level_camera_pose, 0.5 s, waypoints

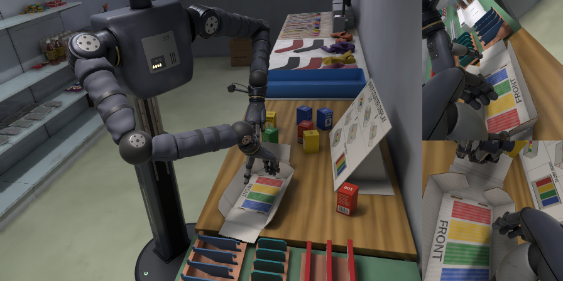R 76 719 994, -12 99 -7, 75 14 64, 93, tips 15 -7 124, 21 101 125, 4 101 126, -13 102 122, -28 101 104. L 77 667 1159, -1 100 -5, 28 5 96, 47, tips 15 -16 125, 21 -78 125, 4 -78 126, -12 -78 122, -21 -38 55. Base. Camera 825, -6 49 87, 99 12 0
R519680499488599493575514564093t500500500i500500500m500500500r500500500l500500500 L519667540499600495528505596047t500500500i500500500m500500500r500500500l500500500 B500500500

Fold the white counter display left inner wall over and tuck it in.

R518680494500600500594500534094 L517676540500600497528503596046i500501500m500501499r500501500l500500501
